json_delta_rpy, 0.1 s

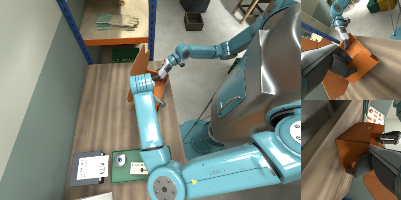R 501 -103 30, 75 2 -66, -3 100 0, 5, tips 12 35 123, 21 55 123, 4 55 124. L 463 98 119, 14 14 -98, -5 99 14, 0, tips 15 -34 123, 22 -47 124, 5 -48 124. Base. Camera 342 406 684, 15 -47 -87, -94 -34 2

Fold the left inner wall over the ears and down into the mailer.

{"right": {"grip": 0.00}, "left": {"position": {"x": 0.3, "y": -3.0, "z": 0.6}, "rotation": {"roll": 0.4, "pitch": 0.2, "yaw": 0.0}}}
